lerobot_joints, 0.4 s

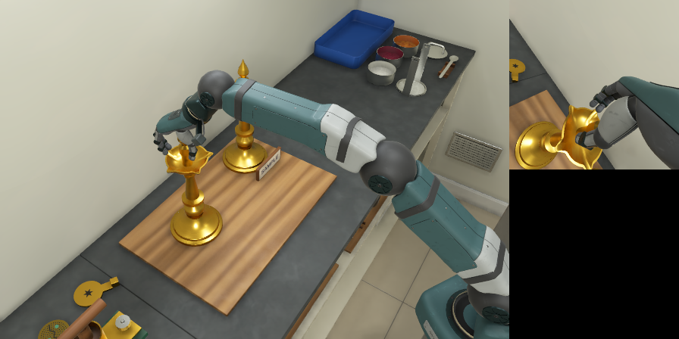R joints 54 45 43 55 -9, 494 -590 322, -7 -6 -100, 67 -74 0, 52, tips 15 13 125, 21 80 125, 4 80 125. Torso joints 638. Base. Camera 685 193 1045, -32 -63 -71, -89 45 0
{"j1.pos": 54.5, "j2.pos": 44.8, "j3.pos": 42.5, "j4.pos": 55.2, "j5.pos": -8.6, "grip.pos": 54, "thumb_x.pos": 15.1, "thumb_y.pos": 13.4, "thumb_z.pos": 124.5, "index_x.pos": 21.2, "index_y.pos": 80.3, "index_z.pos": 125.4, "middle_x.pos": 4.2, "middle_y.pos": 80.1, "middle_z.pos": 125.0, "t1.pos": 638.3, "forward.pos": 0.0, "left.pos": 0.0, "turn_left.pos": 0.0}

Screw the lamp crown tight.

{"j1.pos": 55.0, "j2.pos": 42.1, "j3.pos": 48.6, "j4.pos": 49.2, "j5.pos": -25.8, "grip.pos": 54, "thumb_x.pos": 15.2, "thumb_y.pos": 13.0, "thumb_z.pos": 124.5, "index_x.pos": 21.2, "index_y.pos": 80.5, "index_z.pos": 125.4, "middle_x.pos": 3.7, "middle_y.pos": 80.3, "middle_z.pos": 125.1, "t1.pos": 638.3, "forward.pos": 0.0, "left.pos": 0.0, "turn_left.pos": 0.0}
